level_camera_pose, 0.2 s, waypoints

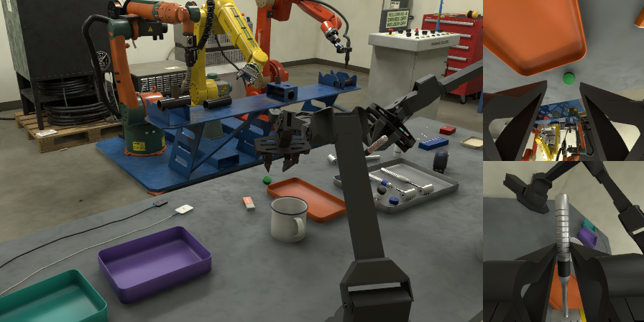R 330 395 1033, -58 29 -76, -73 -60 33, 15. L 102 513 1162, -12 87 47, -98 -3 -19, 41. Camera 582, 0 39 92, 100 -1 0
R583599508442529424427440533015 L525628541488587547402497481041

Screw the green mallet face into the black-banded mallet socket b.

R579597515436527428425458551005 L521634543488587548404502473041
